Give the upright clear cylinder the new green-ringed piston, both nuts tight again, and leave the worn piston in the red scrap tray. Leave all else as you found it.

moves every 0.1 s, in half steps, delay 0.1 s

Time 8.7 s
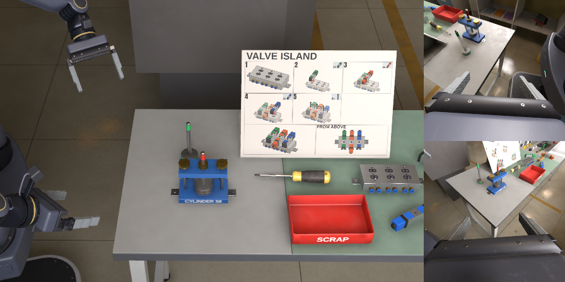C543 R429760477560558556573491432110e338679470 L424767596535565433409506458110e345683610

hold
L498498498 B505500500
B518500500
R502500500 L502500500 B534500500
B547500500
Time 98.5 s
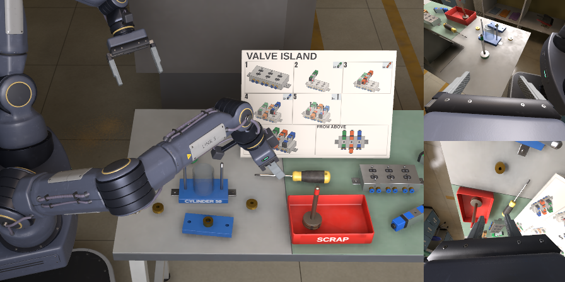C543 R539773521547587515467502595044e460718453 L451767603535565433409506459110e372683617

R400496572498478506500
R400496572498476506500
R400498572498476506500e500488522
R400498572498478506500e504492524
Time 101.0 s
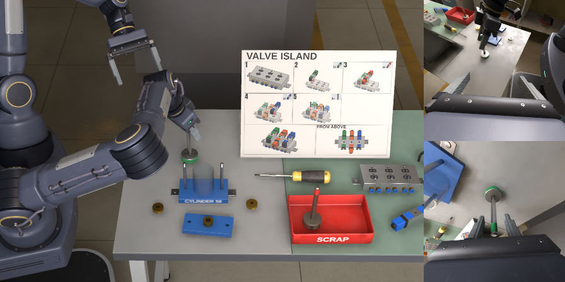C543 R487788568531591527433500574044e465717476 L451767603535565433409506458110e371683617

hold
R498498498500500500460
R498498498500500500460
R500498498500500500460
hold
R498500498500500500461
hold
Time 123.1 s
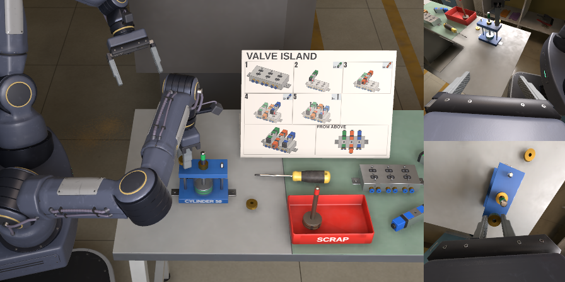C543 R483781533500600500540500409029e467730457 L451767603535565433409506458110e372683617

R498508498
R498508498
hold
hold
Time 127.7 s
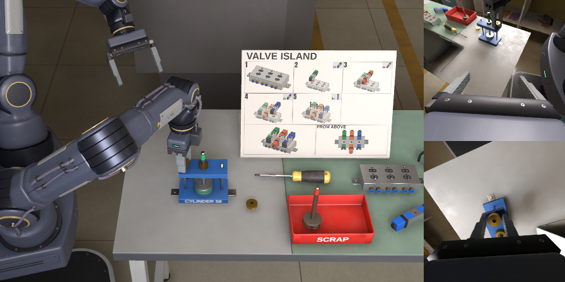C543 R483783533500600500514500599037e453703464 L451767603535565433409506458110e372683617

R498498500498382500500e522530488
R498498498500384500500
R500500498500382500500
R498498498500382500500e520532490
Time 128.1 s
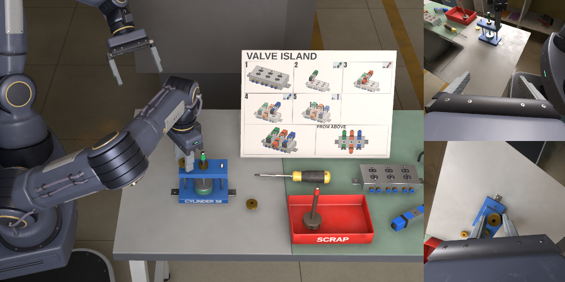C543 R483784533500600500428500569037e458710460 L451767603535565433409506458110e372683617

R498498500500382500500
R498498498500384500500e520536492
R498500500500384500500
R498500500500382500500e518534494
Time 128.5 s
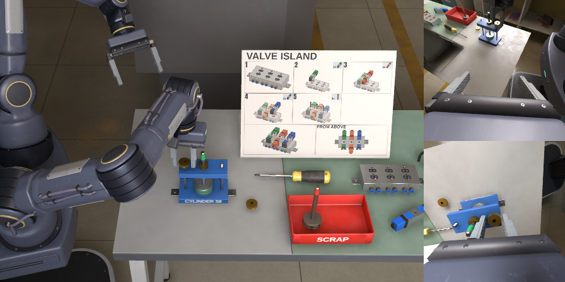C543 R483783533500600500400500502037e461716459 L451767603535565433409506458110e372683617

R500498498500382498500
R498498498500382498500e516534496
R498498500500384500500
R498500500498380500500e516536500
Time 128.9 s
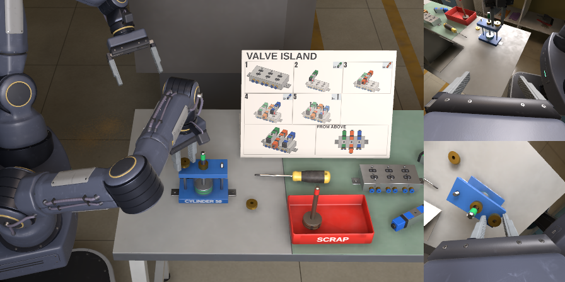C543 R483783533500600500431500427037e464722457 L451767603535565433409506458110e372683617

R498498498500380500500
R498498498500382500500e514532498
R500498498500388500463
R498500500500430500500
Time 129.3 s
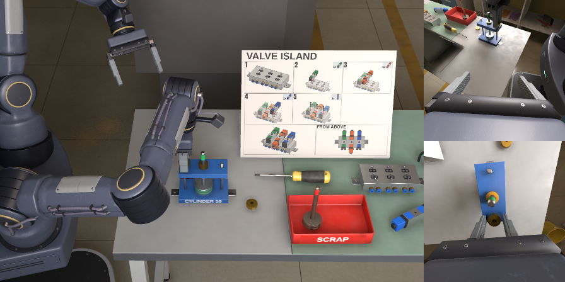C543 R483783533500600500520500402037e468730457 L451767603535565433409506459110e372683617

R498500500500472500500
hold
hold
hold
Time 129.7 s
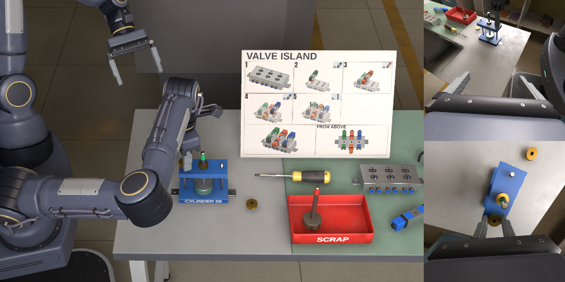C543 R483783533500600500541500409029e468731457 L451767603535565433409506458110e372683617

R498498498500508500500
R498498500500548500500e498496500
R498498500500590498500
R498498500500612498500
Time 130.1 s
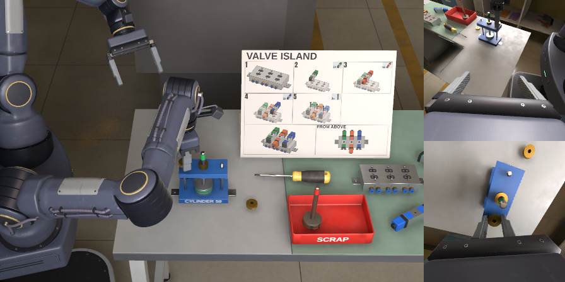C543 R483783533500600500519500402029e467729457 L451767603535565433409506458110e372683617

R498498500500616500500e488470502
R498498500500620500500
R498498500500620500500e488472504
R498498500500616500500
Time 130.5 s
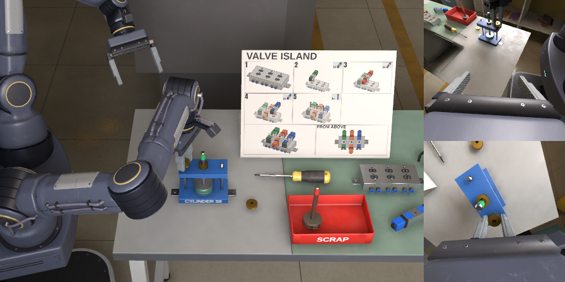C543 R483783533500600500449500414029e465724457 L451767603535565433409506459110e372683617

R498498500500616500500e486472506
R498498500500620500500
R498498500500618500500e486472508
R498498500500618498500
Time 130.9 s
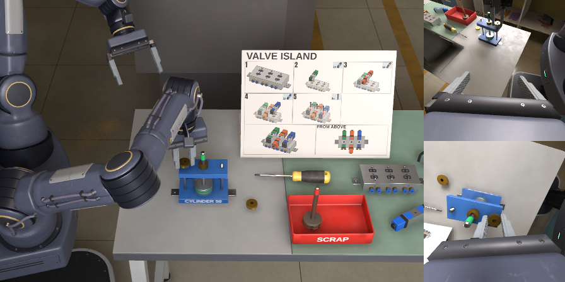C543 R483783533500600500402500481029e462717458 L451767603535565433409506458110e372683617

R500498500500616500500e484472510
R500500500500616500500
R500498500500620498500e484472512
R500500500500620498500
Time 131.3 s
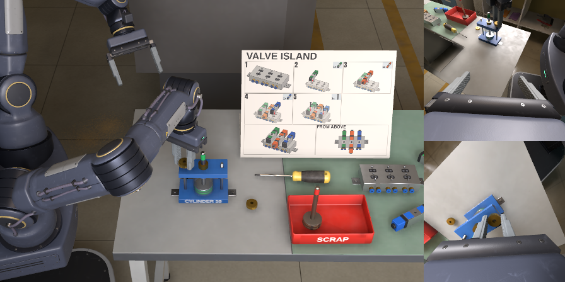C543 R483783533500600500420500560029e458711461 L451767603535565433409506458110e372683617

R500500500500620498500
R500500500500618498500e482474514
R500500500500618498500
R500500500500618500500
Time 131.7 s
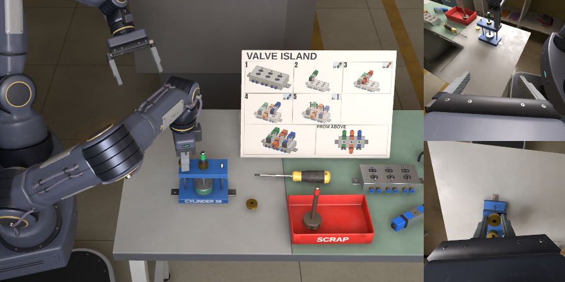C543 R483783533500600500493500600029e454705463 L451767603535565433409506458110e372683617

R500500500500618500500e482476516
R500500498500616498500
R500500498500618498500e484480516
R500500498500620500500
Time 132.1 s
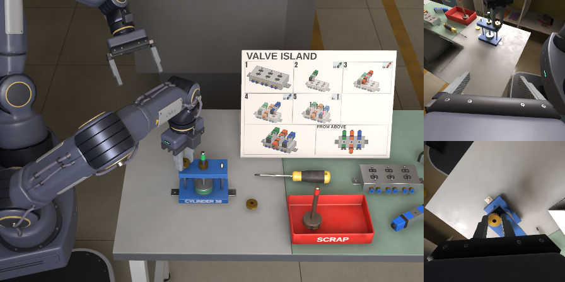C543 R483783533500600500569500572029e450700467 L451767603535565433409506458110e372683617

R500500498500612500510
R500498498500570498508
hold
R500498498500504500500
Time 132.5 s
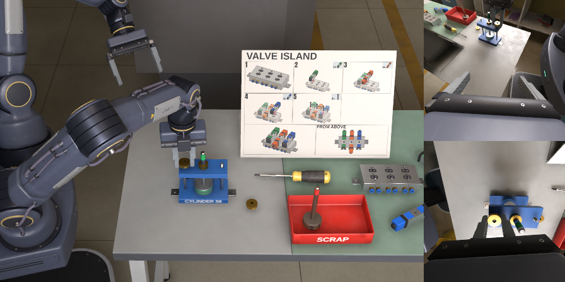C543 R483783533500600500600500508029e447696470 L451767603535565433409506458110e372683617

hold
hold
hold
hold
hold
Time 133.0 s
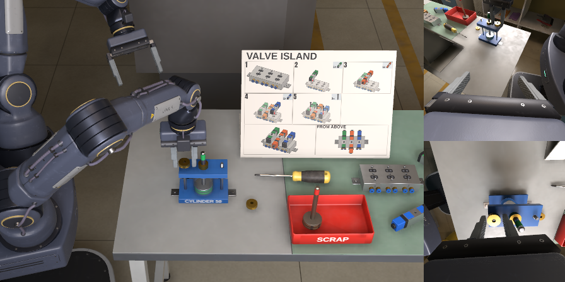C543 R484783533500600500600500506037e447696470 L451767603535565433409506458110e372683617

R498500500500454500500e512512490
R498500500500406500500
R498500498500384500500e522524482
R498498498500384500500
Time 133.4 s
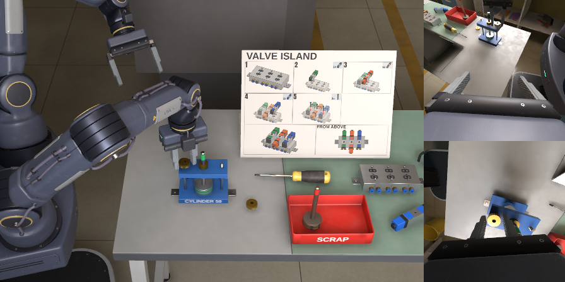C543 R484784533500600500589500546037e449698468 L451767603535565433409506458110e372683617

R498498498500380500500e520526482
R498500500500380500500
R498500498500382500500e522528484
R498498498500384500500
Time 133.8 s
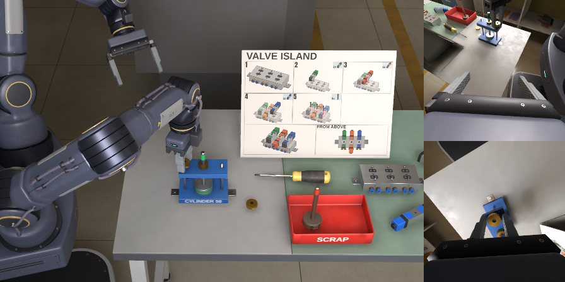C543 R483784533500600500524500597037e452702465 L451767603535565433409506458110e372683617

R498500500500382500500e520530486
R498500500500380500500
R500500498500380500500e522534486
R500498498500382498500
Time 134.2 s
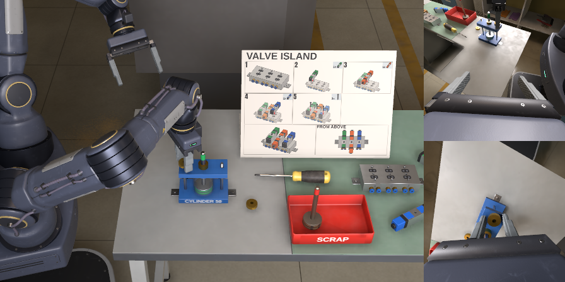C543 R483783533500600500443500582037e456708462 L451767603535565433409506458110e372683617

R498500498500384500500e520532490
R496500500500382500500
R498498500500382500500e520534492
R498498500500384498500
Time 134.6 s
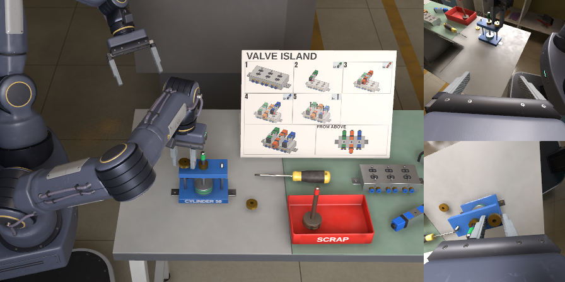C543 R483784533500600500401500513037e460714459 L451767603535565433409506458110e372683617

R498500500500382500500e518536494
R498500498498382500500
R500498498500380500500e518536496
R498498500500384500500
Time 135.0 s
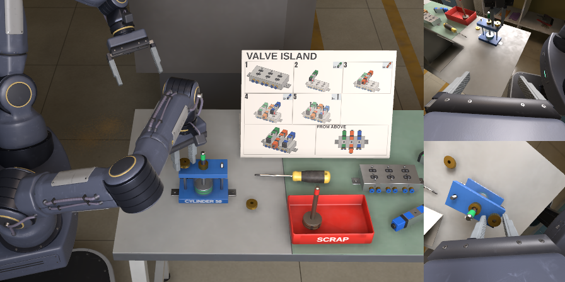C543 R483784533500600500425500434037e463721458 L451767603535565433409506458110e372683617

R498500498500384500500e514532496
R498500498500382500500
R498498500500384500500e514534500
R500498500500388498463
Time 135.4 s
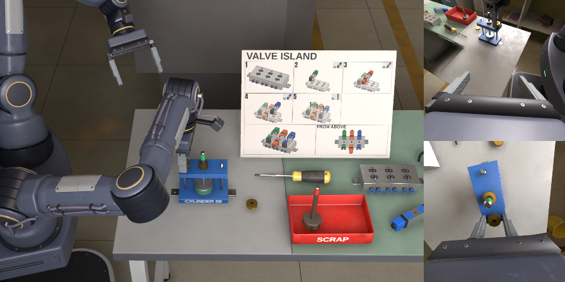C543 R483784533500600500499500400037e466727457 L451767603535565433409506458110e372683617

R498500500500428500500
R498500498500470500500
hold
hold
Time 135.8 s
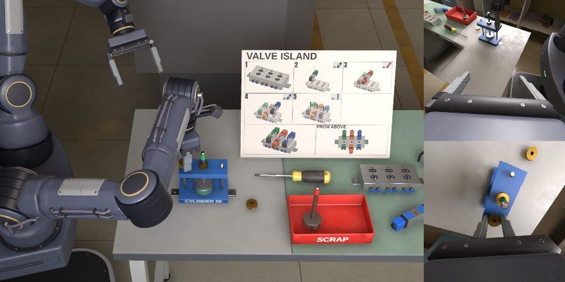C543 R483784533500600500541500409028e468731457 L451767603535565433409506458110e372683617

hold
R498498500500508500500
R498498500500548500500e498494500
R498498500500590500500
R498498500500612500500e490474500
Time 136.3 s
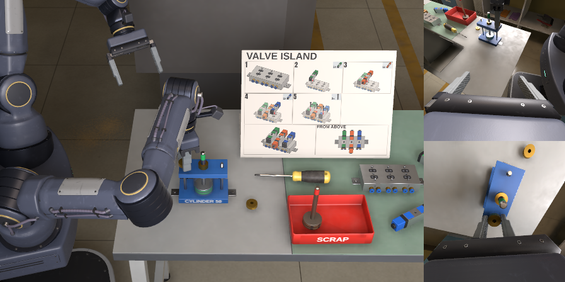C543 R483784533500600500528500404028e468730457 L451767603535565433409506458110e372683617

R498498500500620498500
R498498500500618498500e488472502
R498498500500620500500
R498498500502616500500
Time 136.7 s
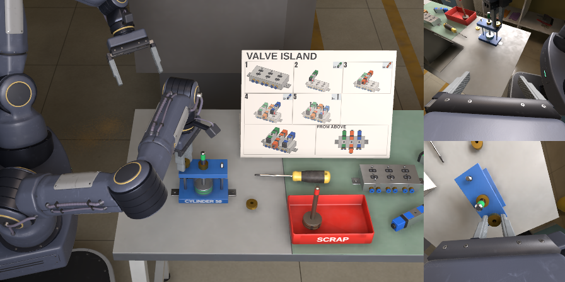C543 R483784533500600500440500420028e464723457 L451767603535565433409506458110e372683617

R498498500502616500500e486470504
R498498500500618500500
R498498500500618500500e486472508
R498498500500620500500
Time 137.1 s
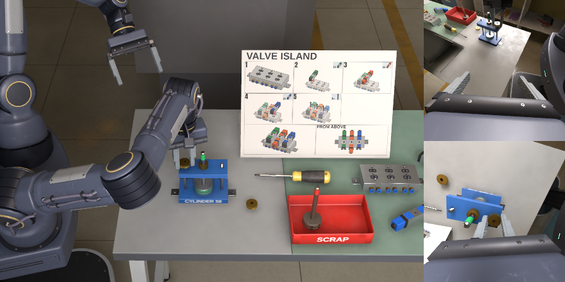C543 R483784533500600500400500492028e461716459 L451767603535565433409506458110e372683617

R500498500500616498500e484472510
R500498500500616498500
R500498500500618500500
R500498500500620500500e484472514
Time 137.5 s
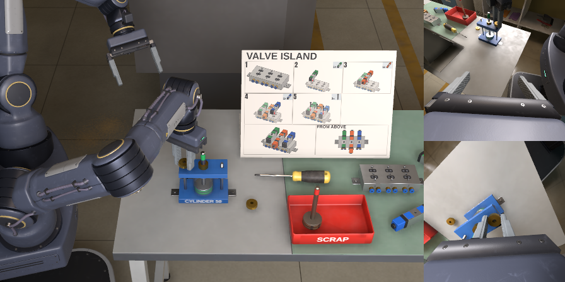C543 R483784533500600500427500568028e457709461 L451767603535565433409506458110e372683617

R500498500500620498500
R500498500500618498500e484476514
R500498500500620500500
R500498500500620500500
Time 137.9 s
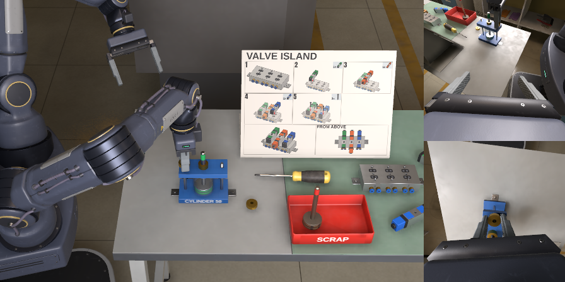C543 R483784533500600500492500600028e455705463 L451767603535565433409506458110e372683617

R500498500500618498500e482476516
R500498500500618498500
R500498498500616500500
R500498498500618500500e484480518
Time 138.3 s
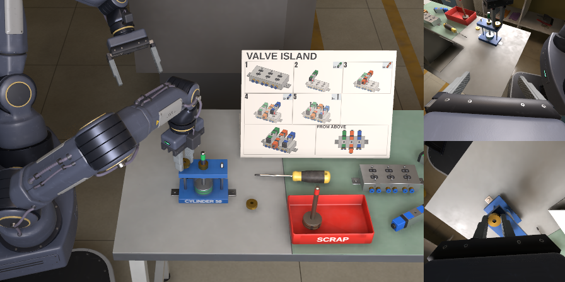C543 R483784533500600500570500571028e451700466 L451767603535565433409506458110e372683617

R500498498500612500510
R500498498500572500509
R500498498500530500500
hold
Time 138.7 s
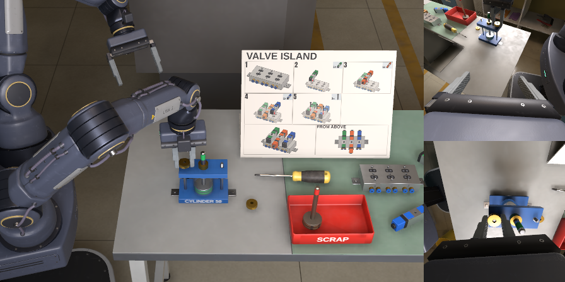C543 R483784533500600500600500508028e447696470 L451767603535565433409506458110e372683617

hold
hold
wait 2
R498500500500452500500
R498500500500406500500e518518486
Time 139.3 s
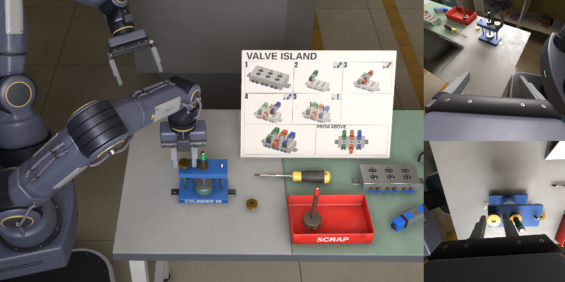C543 R484784533500600500600500508037e448697469 L451767603535565433409506458110e372683617

R498500498500384500500
R498500498500382500500e520526480
R498498498500382498500
R498498498500380500500e522528482
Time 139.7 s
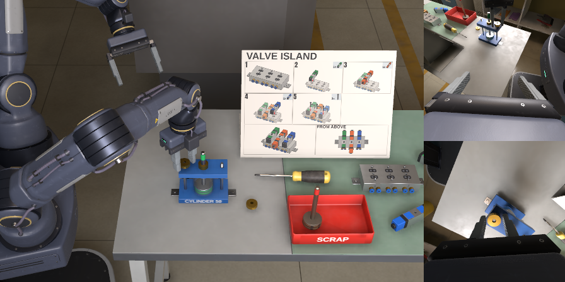C543 R483784533500600500570500571037e451700466 L451767603535565433409506458110e372683617

R498498500500382500500
R500500500500384500500
R498500500500382500500e520530486
R498500498500382500500
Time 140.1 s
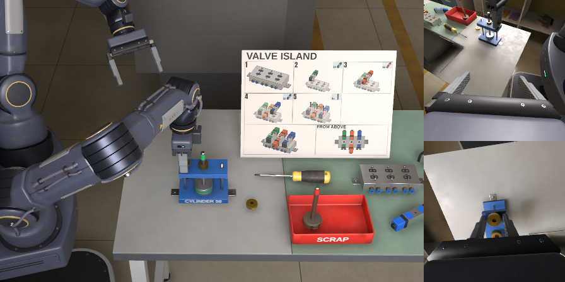C543 R484784533500600500483500599037e455706462 L451767603535565433409506458110e372683617

R498500498500380500500e522534486
R498498498500382498500
R498498500500384498500e520532490
R498500500498382500500
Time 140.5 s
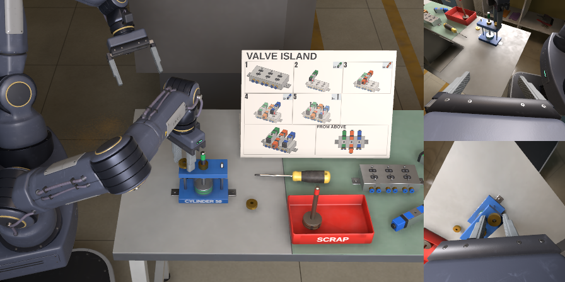C543 R483784533500600500421500561037e458711460 L451767603535565433409506458110e372683617

R498500500498380500500e520536494
R500498498500380500500
R498498498500380500500e518536492
R498498498500382500500
